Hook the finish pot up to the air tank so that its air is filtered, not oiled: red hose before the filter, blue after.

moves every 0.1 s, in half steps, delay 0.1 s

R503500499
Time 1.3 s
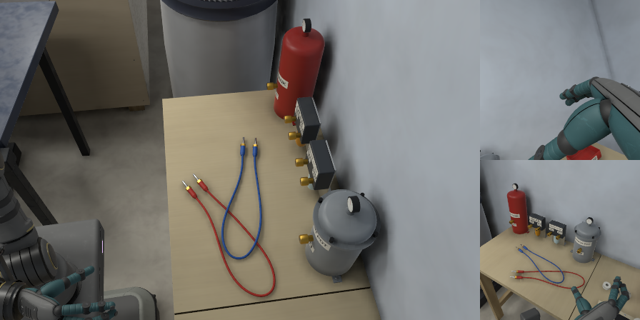C556 R446675303583529548556462426080t513490603i518589604m503590605e367690370

R503494499
R503482499e500482500
R503464499e500464500
R503444499e500448500
R503434499e501442498
R503434499e501442498
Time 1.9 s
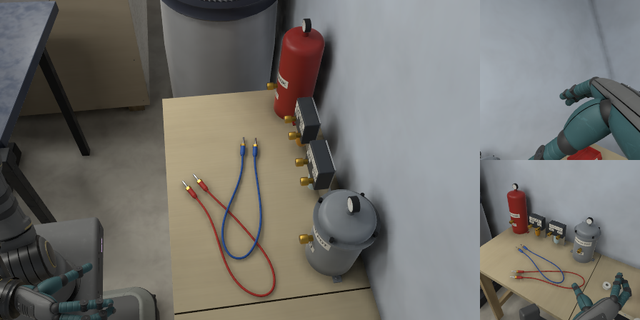C556 R446671303583529548556462426080t513490603i518589604m503590605e367686370

R503438499e501442498
R503442499e500442500
R503452499e499442502
R503466499e499454502
hold
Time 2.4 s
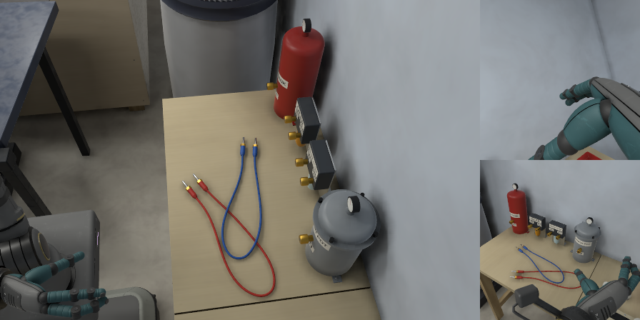C556 R446659303583529548556462427080t513490603i518589604m503590605e368675370

R503494499
hold
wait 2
Re509500503
Re519498507
hold
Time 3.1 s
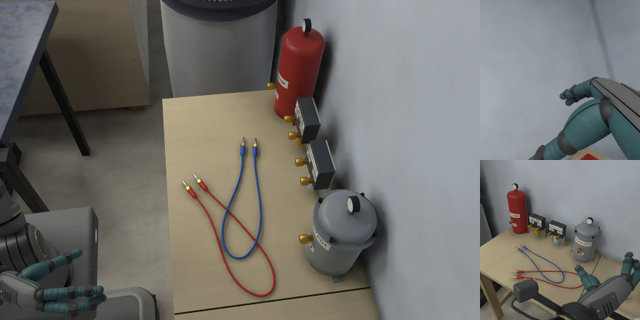C556 R446657303583529548556462426080t513490603i518589604m503590605e368671370

hold
hold
hold
hold
B502504501
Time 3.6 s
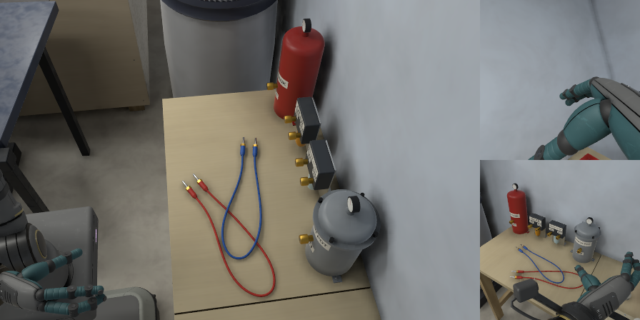C556 R446657303583529548556462426080t513490603i518589604m503590605e370671371

B506514503
B512528506
B517541508
B521550510
B523557512
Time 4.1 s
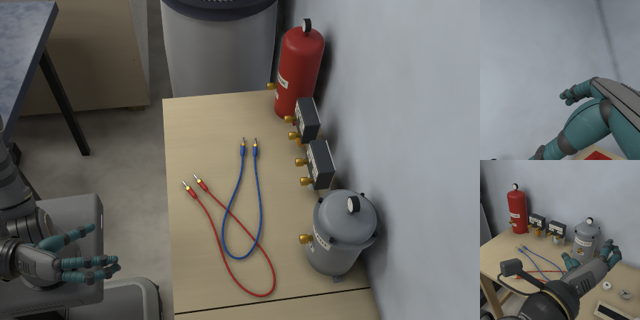C556 R450657317582529550558462427080t513490603i518589604m503590605e372671382

B524560513
B524559512
B522555511
B519548510
B515537508
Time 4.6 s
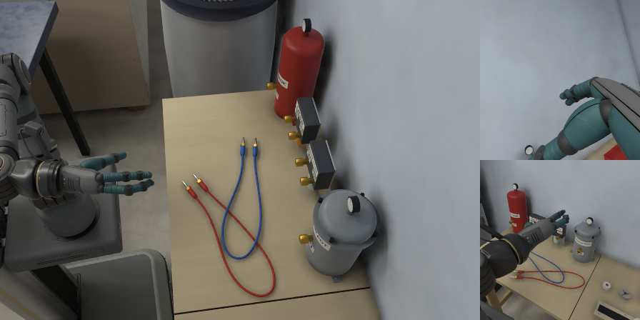C556 R457657352580529553560462430080t513490603i518589604m503590605e376671413

B511525505
hold
hold
hold
hold
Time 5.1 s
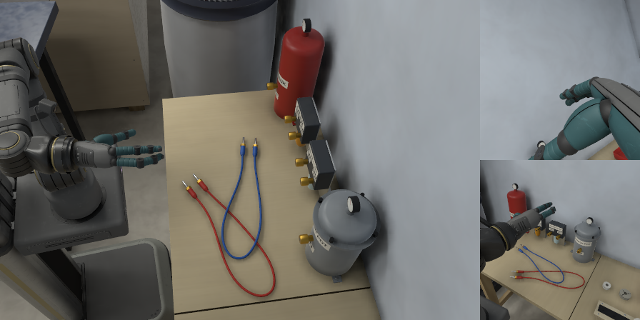C556 R458657362579529554561462431080t513490603i518589604m503590605e377671425

hold
hold
hold
R519518494504500508500t500502501i500498501m500498500
R538538490505500517500t500507501i500493501m500492500
R563566485509500527500t500511501i500489501m500488500
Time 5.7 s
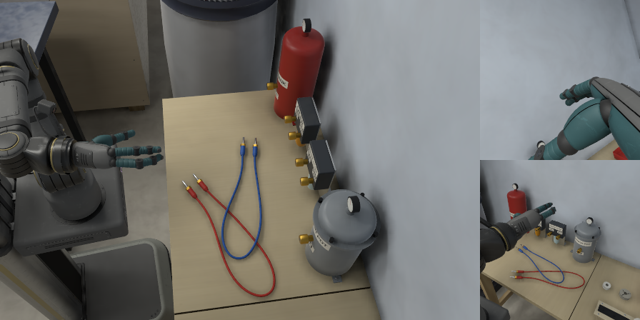C556 R458657362579529554561463431080t513490603i518589604m503589605e377671425

R580586480511500534500t500512500i500488500m500488500
R590600482511500540500t500512500i500489500m500488500
R595608485508500541500t500512500i500489500m500488500
R596612494504500542500t500514500i500488500m500488500e539474452
R595616503501498543500t500513500i500489500m500488500e540478453
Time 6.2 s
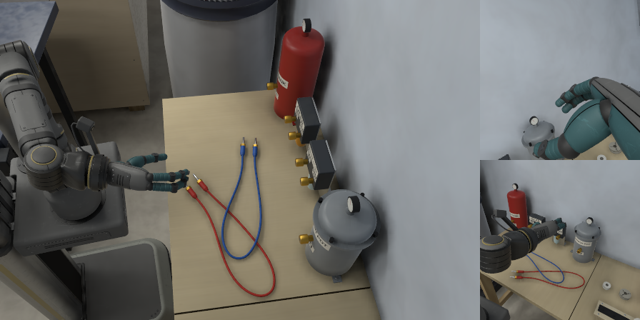C556 R472673359571542557568481429051t513507605i518571606m503571605e381666417

R591618512498498542500t500511500i500489500m500489500e538480454
R588618521494496540500t500504499i500496499m500498499e537482452
R586616533489494536500t502521493i499484495m500492497
R583614541486490533500t500502500i500498500m500497500
R582612551483488530500t501511497i500493498m500495499
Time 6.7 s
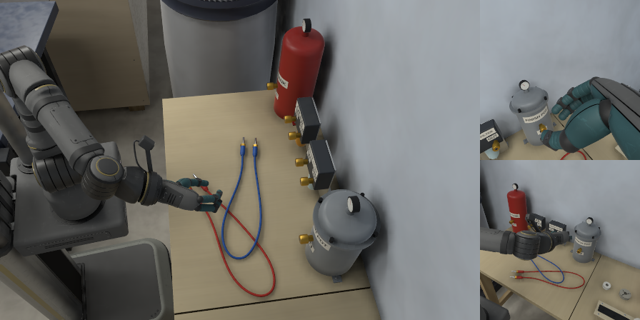C556 R489696362556560557572499431021t513524603i517556604m503559604e389662408

R579610558480486527500t503524489i500483494m500490497
R575608570477484523500t499494502i500504501m500501501
R572606577476482519500i500509503
R569602587476480515500i500510503
R564596593476478513500i500504501
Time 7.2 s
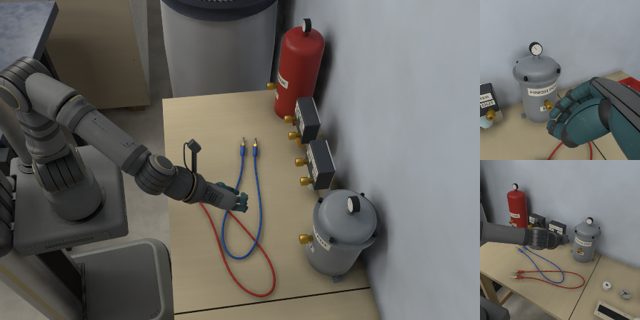C556 R503718373539576552578503438010t513530603i518552604m503554605e396660397

R559590602476476506500
R553584611478474503500
R549580618479472499500
R542576624480470497500
R535574627482468496500
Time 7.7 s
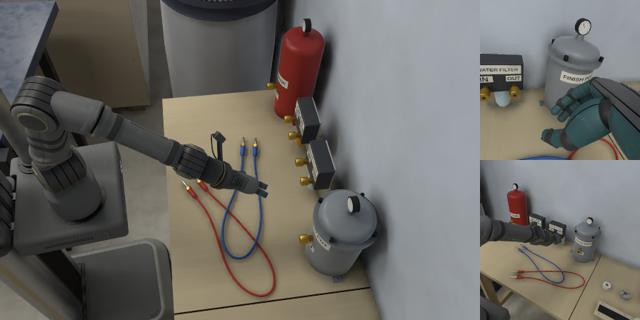C556 R513736392527585545587499450021t512522605i518556605m503556605e407662386

R526570633486468493500
R517566636488468491500
R510562638491468490500
R503558639491466488500
R496554639494466487500
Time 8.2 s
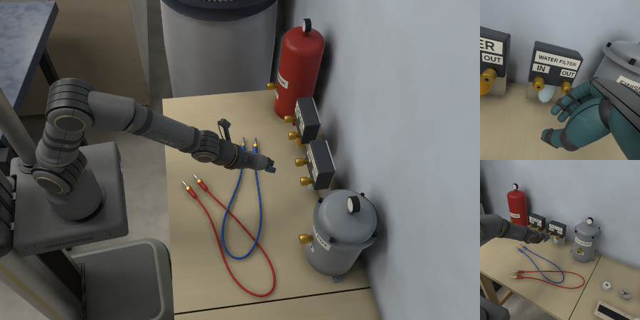C556 R518749417522588542595491469021t512522605i518556605m503556605e420666390

R489556636496468488500
R485560629500470489500
R486572610499474491500
R488582587501478492500
R492584557
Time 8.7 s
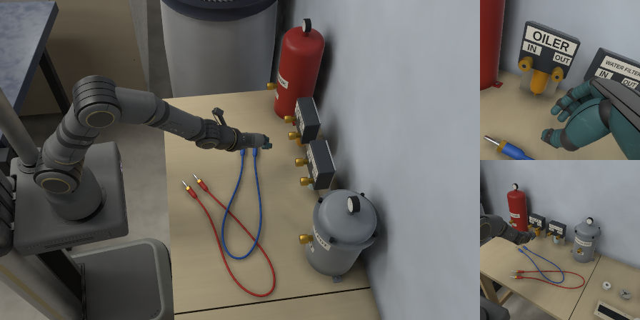C556 R516761442519588543598483490021t512522605i518556605m503556605e429671397

R495576532
R497552514
hold
hold
hold
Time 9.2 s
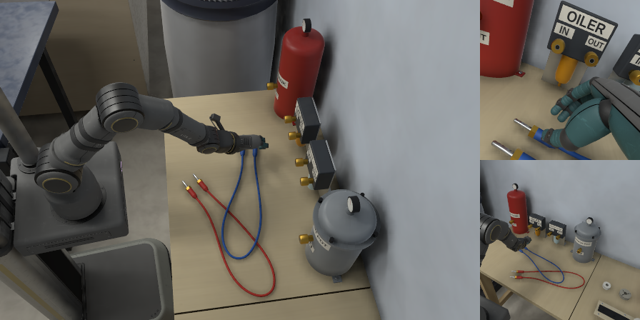C556 R515774449519587545598481496021t512522605i518556605m503556605e438678400

hold
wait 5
R501512496
R503526497
R503534499
R503536503
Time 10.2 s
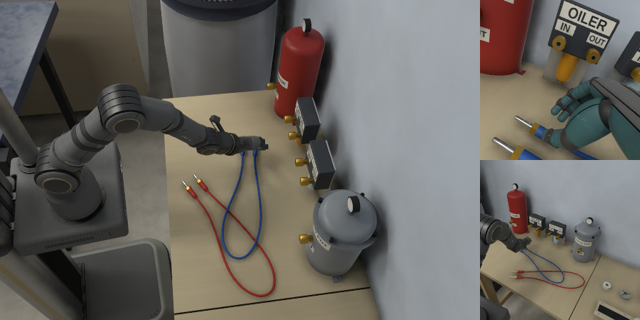C556 R515775449519587545598481496021t512522605i518556605m503556605e439680400

R500534506e515520516
R502528507
R501520504
R501510503
hold
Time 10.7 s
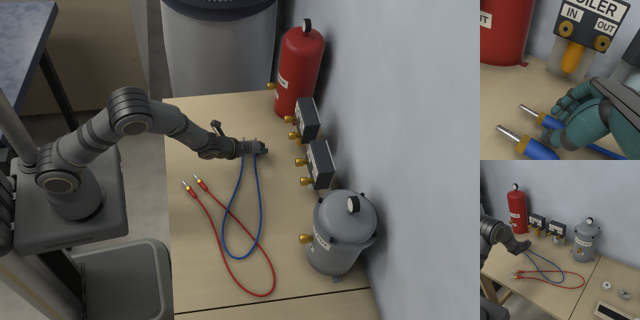C556 R515781450519587545598481496021t513523605i518556605m503556605e442683402

Rt500503500i500497500m500497500
Rt500505500i500495500m500495500
Ri500495500m500495500
Rt499504500i500495500m500495500
Rt499500500i500499500m500499500
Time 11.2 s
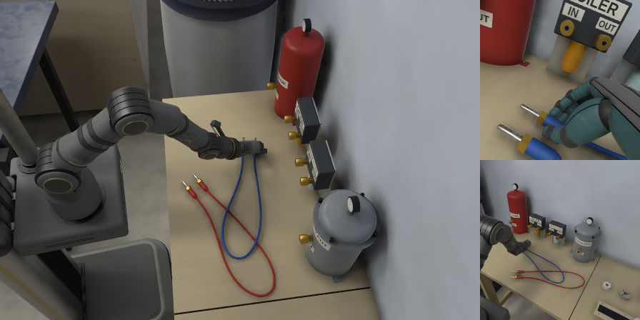C556 R515782451519587545598481496013t514527605i518552606m503552606e442684403

Rt500506499i499496499m500498499
Rt500511496i499493497m500497498
Rt501515495i499491497m500495498
Ri500491497
Rt500514495i500490497m500494498
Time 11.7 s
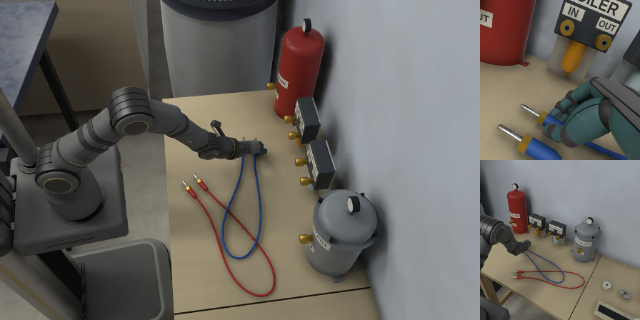C556 R515782451519587545598481496010t514528604i517551605m503551605e442684403

hold
hold
R500480494500506500500
R501458485500512500500
R503446469500524500500t500511496i499492497m501495498
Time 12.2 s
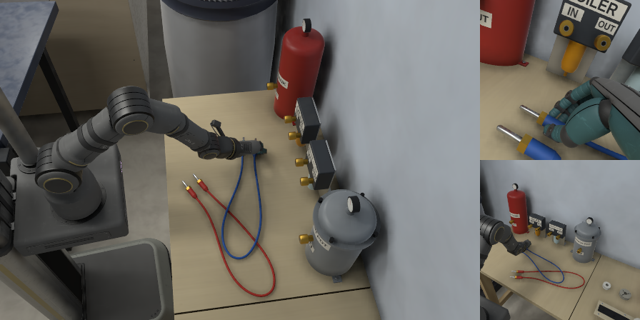C556 R515781450519587545598481495009t513528604i518550605m503551605e442683403

R502446454499534502500t500509497i499494498m501496498
R502458441499544502500
R502466435500550500500
R504476429500552500500t501512496i500493497m500495498
R506480425500552500500t501513496i500492497
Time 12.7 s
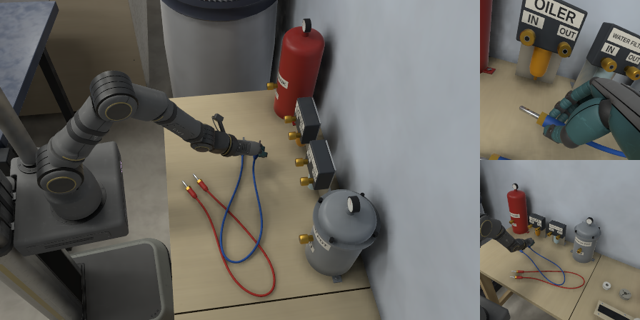C556 R516772441529587539594481471010t513528604i517550605m504551605e434676407

R506484419499552502500t501515495i500491497m500494498
R508484414497552501500
R510486408497552501500t501513496i499492498
R511486404497552501500t501511497i499493498m500495498
R513488398500554500500t501510497i499494498
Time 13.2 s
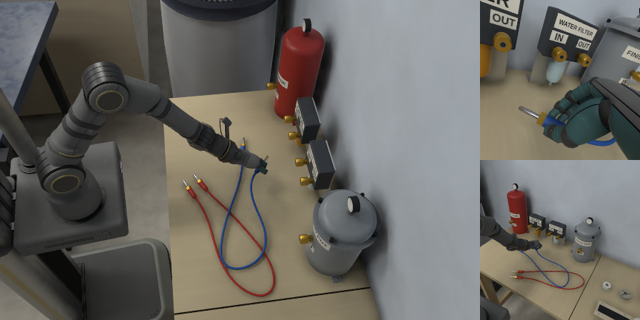C556 R518769425540588526579481442010t513528604i518550605m503551606e429674411

R513488394500554500500
R514488386500554500500
R511486381499552502500
R510480372499552502500
R506474366499548502500
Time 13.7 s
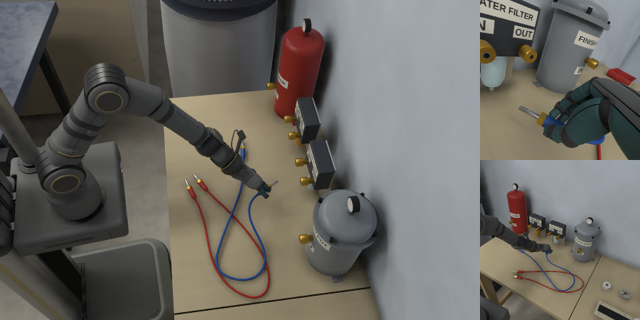C556 R521767404546588511554481418010t513528604i518550605m503551606e430674410

R501466362498544499500
R497458361498540499500
R490448364498532499500
R488444368499528502500
R496448377499524502500
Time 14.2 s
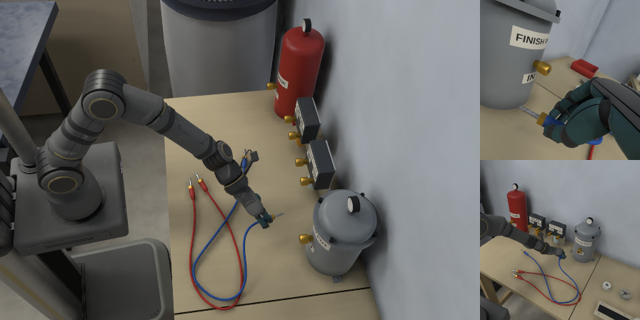C556 R521759378547588498531481407010t513528604i518550605m503551606e430673404

R509460393500522500500
R525480424500520500500
R537498456500516500500
R532506482500512500500
hold
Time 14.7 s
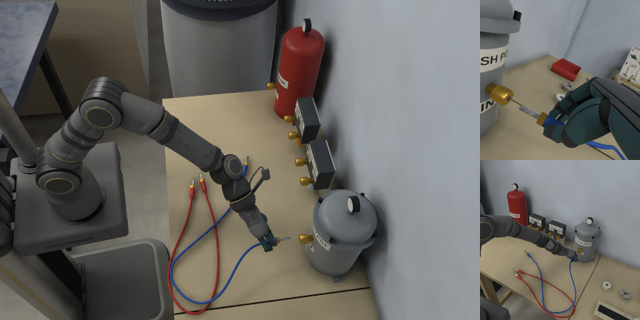C556 R524754361546588491518481403010t513528604i518550605m503551606e432673398

hold
hold
hold
hold
R506500502499504502500
R511498504499506502500
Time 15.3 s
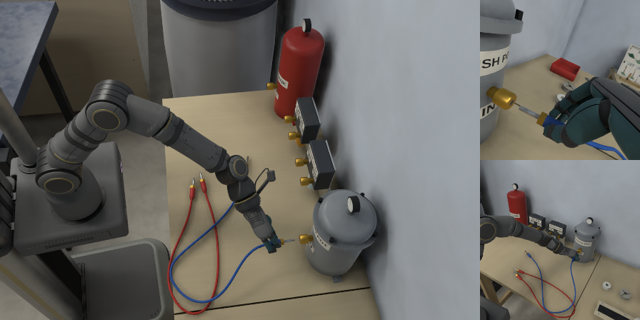C556 R526755361546588490516481403010t513528604i518550605m503551606e434675398

R516498504499506502500
R516498504
R515500501
R514500503
R515500501
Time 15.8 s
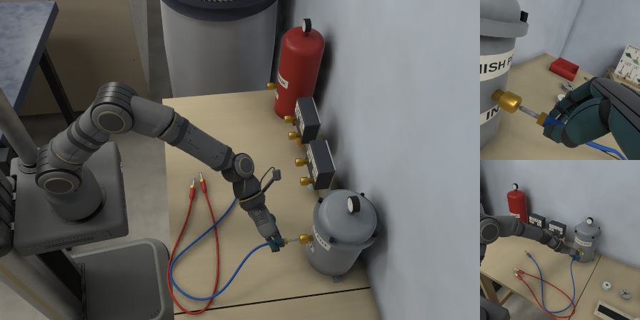C556 R529755361545589489513481403010t513528604i518550605m503551606e436677399

R514500503
hold
hold
Rt502510497
hold
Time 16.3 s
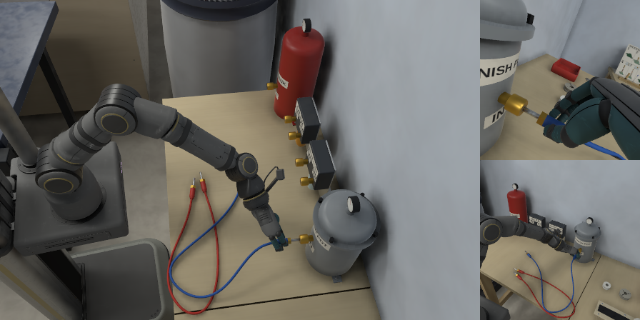C556 R531755362545589489513481403010t513528604i518550605m503551606e437678399

R501498498
hold
Rt502512496i500493497m500494497
Rt502518493i500489495m501492496
Rt502519493
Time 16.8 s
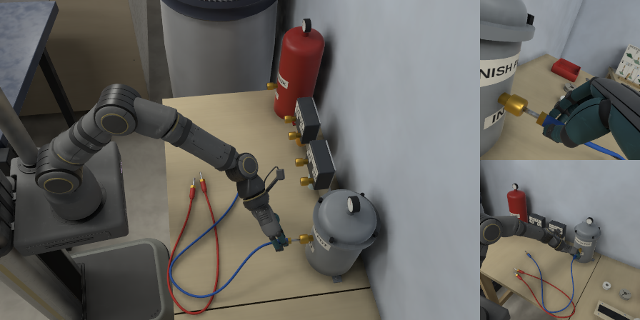C556 R531755362545589489513481403010t514528604i518550605m503551606e438678398

R504500501t502520493i499489496
R509500503m500492496
R513502505
R515502505
R516502504
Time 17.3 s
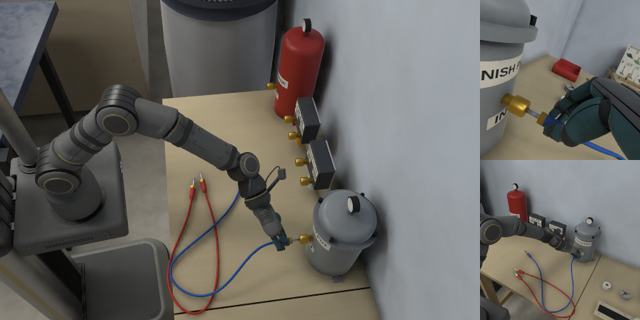C556 R532755362545589489513481403009t513529604i518549605m503551605e438678399

R519502505t503522491i499487495m501490496
R522502504t504524489i499485494m501489495
R524502504t506526487i499484493m501488494
Rt504520491i499489495
Rt502514494i499492496m500494497
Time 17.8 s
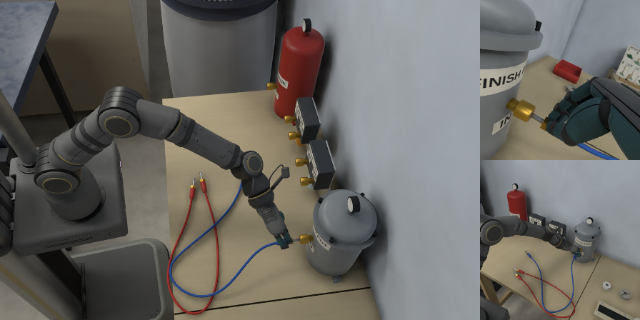C556 R534754363545588488513481403001t513534603i518545604m504549605e440680398

Rt502513495i500493497
R510512502t501507498i500497499m499496499
Rt501501500i501500500m500498499
Rt500499501i500501501m500498500
hold
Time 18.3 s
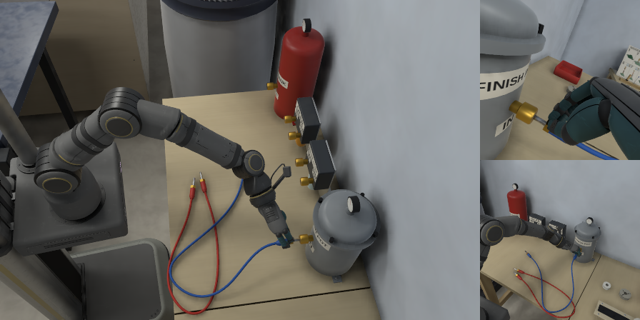C556 R535753363545588488513481403000t513536602i518545604m504550605e440680398

R509512499
R513510500t501499500
R515510501
R517508500
hold
hold
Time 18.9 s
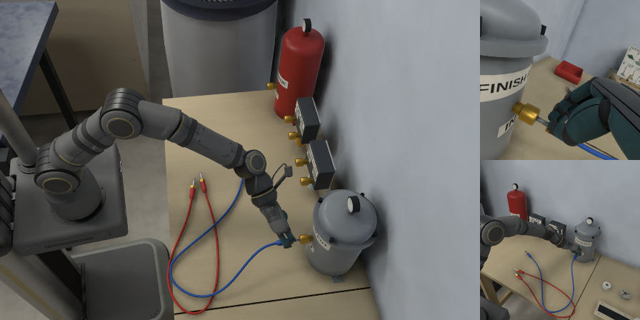C556 R536753363545588488513481403001t512534602i518545604m504550606e440681398

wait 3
R504508499t501499501i500501500m500498499
R503508499t501495501i500505500m500501499
R500508500t500490502i500509501m500504499
R498508499t500489502i500509501m500505500
R489506496501498492500t500490502
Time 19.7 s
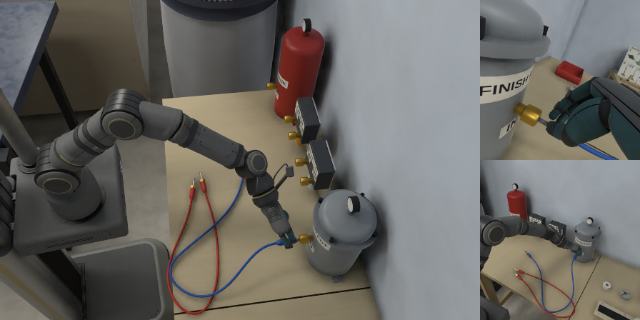C556 R536754363545589489513481403007t513531603i518550604m503552605e441681398

R477506494501496485500t500496500m500503500
R469506493501494479500t500499500
R465510491502494477500m500501500
R464510493503492475500m500499500
R462512493504492476500
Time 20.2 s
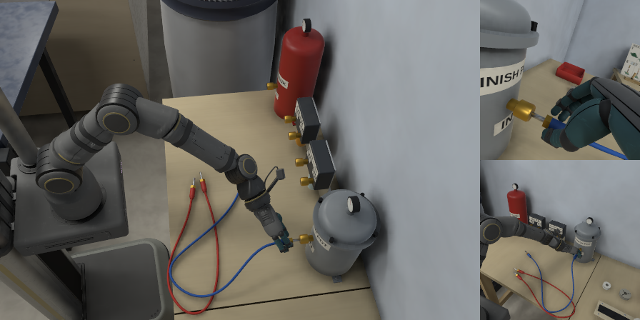C556 R533755362553584490514480403021t513523604i518555605m503557605e438678400

R463510491504494476500e479486522
R461512490504494476500t500502500i500497500m500498500e482490519
R461510490504494476500t500503500i500498500m500499500e487492512
R464512493504494476500t501511497i500493498m500497499e489492502
R474508495504494482500t500501500i500499500m500499500e492494497
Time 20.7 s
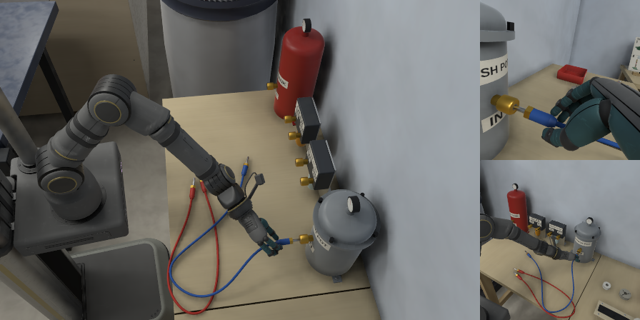C556 R526757360566575495515480403017t513524604i518554605m503555605e434676403

Rt501509497i500494498m500497499
Rt499496502i500502501m500499501
Rt500503500i500498500m500499500
R500500500t499496502i500502501m500500501
Rt500503500i500497500m500496500
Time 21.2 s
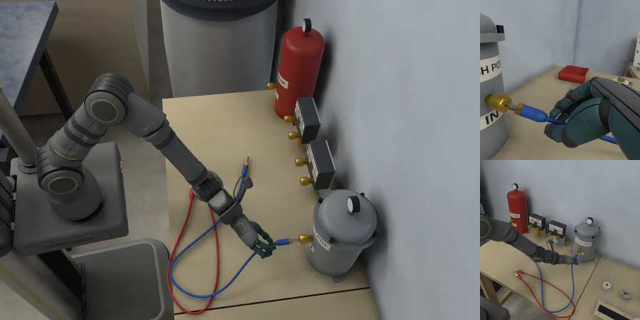C556 R523757360572570498516481403009t513530604i518550605m503552605e433675403

Ri500497500
Rt500504500i500496500m500495500
Rt500503500i500496500m500495500
Rt500504500i500496500m500495500
Rt500505500i500495500m500495500
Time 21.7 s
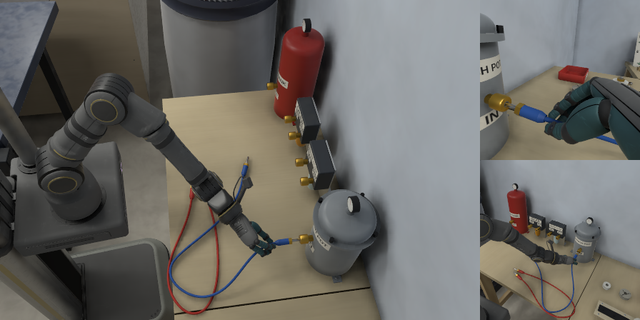C556 R523757360572570498516481403003t513531605i518548606m503546605e433675403

Rt500506500i500494500m500495500
Rt500502499i500494499m500494499
Rt500507498m500496498
Rt501518494i499488496m501494497
Rt503528488i498483492m501491495
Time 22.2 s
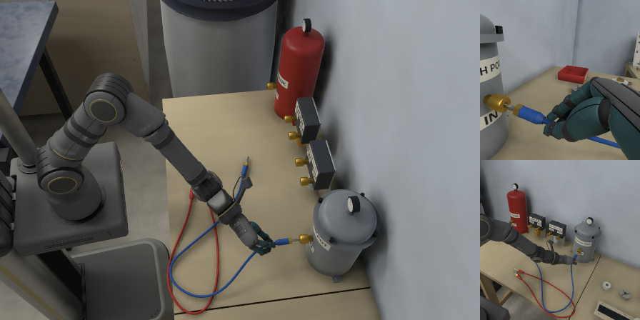C556 R523757360572570498516481403001t513530606i518545606m503543606e433675403

Rt503533484i498479490m501489494
R506500502
R510496502m501490494
R514494503
R520494503
R524496504i499479490
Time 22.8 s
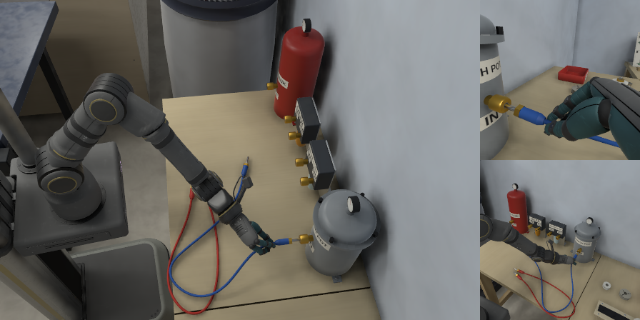C556 R523757360572570498516481403000t512531606i517545606m502541605e433675403

R528498506
R530500506
R530500506
R533502508
R537502509t503531485
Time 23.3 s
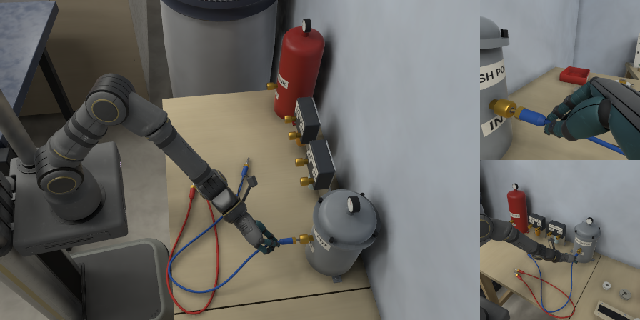C556 R526756360572570498515481403000t513531606i517545606m502541605e434676404

R541502511t503526489i499483493m502494497
R543504511t502521493i499488495m502497499
R535504509t502515495i500491497m501499500
R530504511t502513496i501493498m501500500
hold
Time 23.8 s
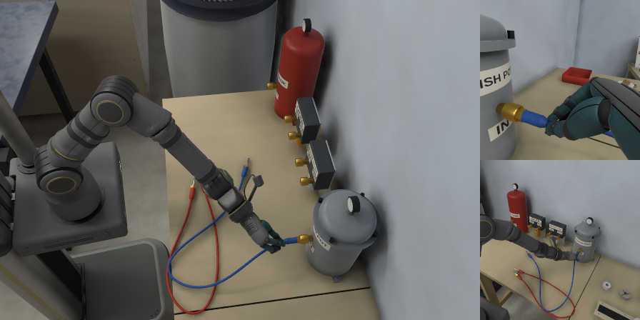C556 R529756360572570497515481403000t511532605i516545606m503540605e436678405

Rt504512497i499491497m501497499
Rt504510497i499492497
hold
hold
R514506507t504508498i499494498m500499499
R506506506t504500499i500502500m500506500
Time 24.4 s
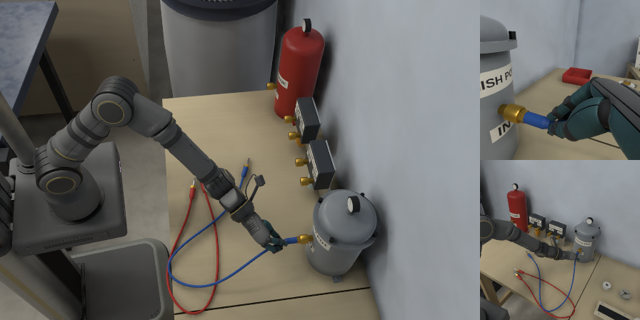C556 R530756360572570497515481403000t509533605i518545606m504541605e436678405

R500506506t504491500i500510500m500514500
R498500506t504487500i500512499m500516500
R490480505t505488500i500512497m500512500
R480454508500498500500t501493500
R472438524497492501500t500498500i500503500m500502500
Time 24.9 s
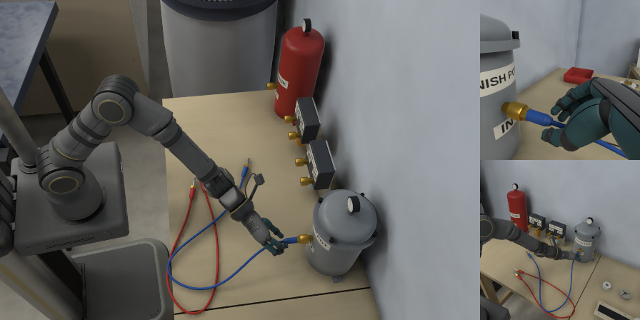C556 R530755362572570498516481403023t513521604i518557605m504557605e435677405

R468438548497484503500
R463464574494472506500i500498501
R461494595492462510500
R462520610491454512500
R462530616491450512500
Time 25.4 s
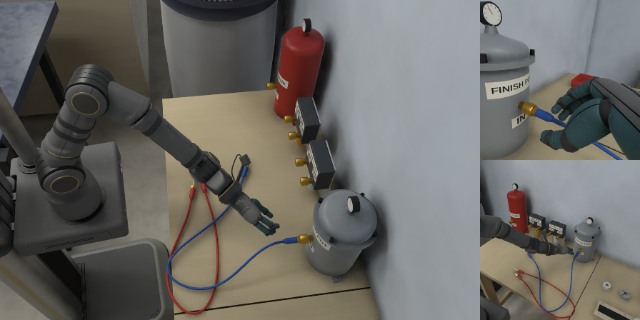C556 R523747373569572506530478407025t513521605i518558606m504558605e424669403

R463534619491448512500
R463536619491448512500
R463536619491448514500
R463536620489448513500
R463536619489448513500
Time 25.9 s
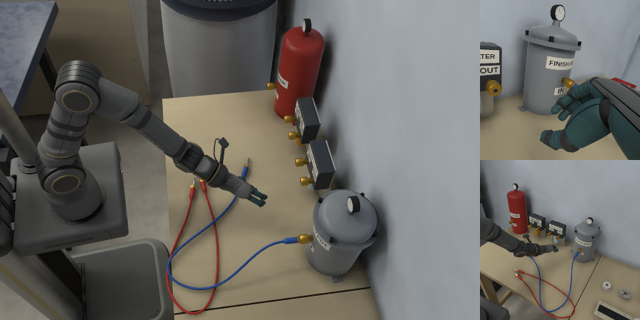C556 R515754396558578523561476424025t513521605i518558606m504558605e419667403

R464536617490448511500
R468542612491448512500
R473550605491448512500
R480562595491448512500
R488570581491450512500
